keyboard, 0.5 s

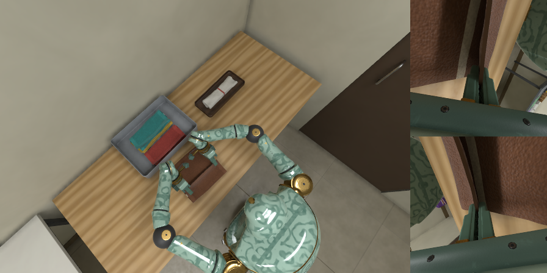R 28 1143 239, 44 77 -47, -54 64 54, 3. L -108 1135 81, 47 76 -45, 55 -65 -53, 3. Base. Camera 1180, -2 94 33, 100 2 0

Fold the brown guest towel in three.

R> a1 f2 w2 k1 l1 x3 L> a1 f1 w1 l1 x1
